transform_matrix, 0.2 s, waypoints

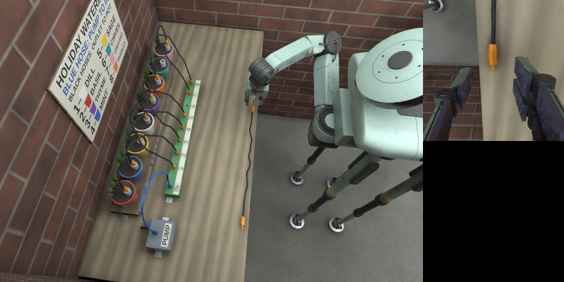R 519 -130 79, -1 -16 -99, 100 0 -1, 46. Base. Camera 601 621 1131, 6 -45 -89, -99 -13 0
matrix: -0.005 1.000 -0.012 0.519 0.987 0.002 -0.163 -0.130 -0.163 -0.013 -0.987 0.079; gripper: 0.046
base: 0.000 0.000 0.000

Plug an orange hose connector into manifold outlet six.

matrix: -0.004 1.000 -0.012 0.519 0.987 0.001 -0.162 -0.127 -0.162 -0.013 -0.987 0.070; gripper: 0.028
